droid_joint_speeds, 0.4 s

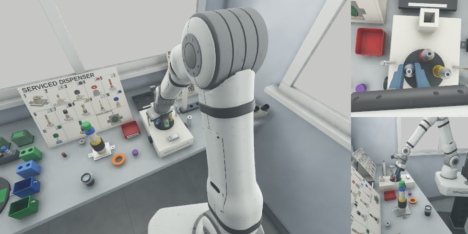R joints -17 20 122 19 15 -29, 549 169 952, 36 20 -91, 48 -88 0, 22. Torso joints 493. Base. Camera 3 141 1525, 69 -8 -72, -11 -99 0

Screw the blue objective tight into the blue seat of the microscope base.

[-0.17, 0.01, -0.01, -1.56, 0.02, 2.40, 1.00, 0.000, 0.000, 0.000, 0.000]
